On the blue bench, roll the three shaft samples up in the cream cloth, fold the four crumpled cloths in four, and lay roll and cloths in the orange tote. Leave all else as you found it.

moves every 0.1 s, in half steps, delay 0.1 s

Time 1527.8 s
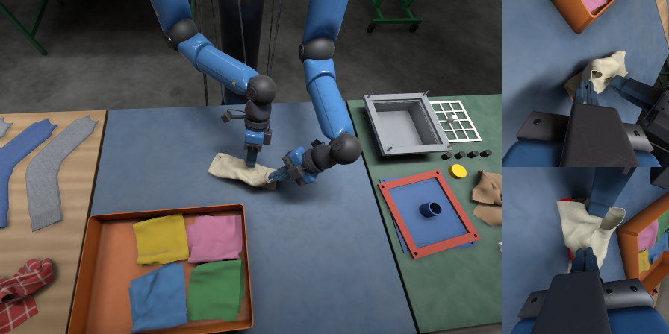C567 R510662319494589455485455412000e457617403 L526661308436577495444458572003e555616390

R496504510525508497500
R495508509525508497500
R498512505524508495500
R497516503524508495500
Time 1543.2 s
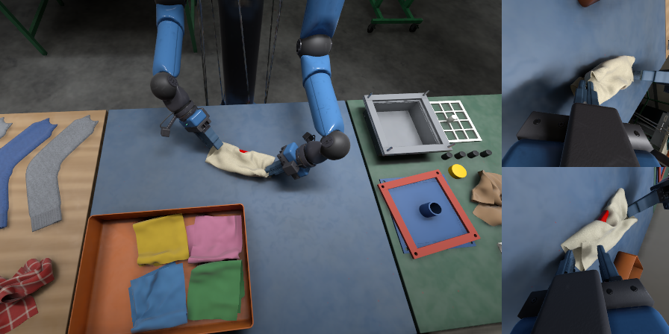C567 R482668337557571458558429459044e444615440 L524669316436577498437448557003e555617396

R513498490
R513500490
R513500490
R513500490
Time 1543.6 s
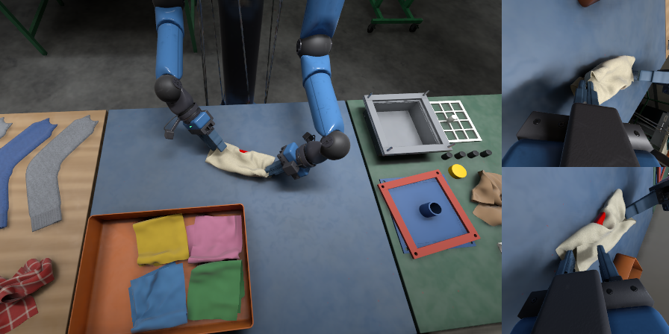C567 R485668335557571458557429459044e443615438 L524669316436577498437448557003e555617396

R513500490
R513500490
R510500494
R507500495
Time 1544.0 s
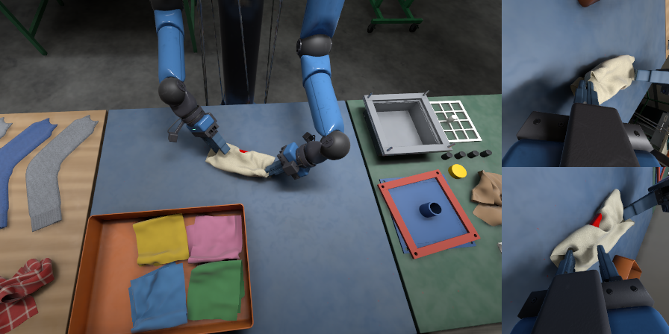C567 R488668333557571458558429459044e442616436 L524669316436577498437448557003e555617396

hold
hold
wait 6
R500502500500500500493
R498502501500500500484
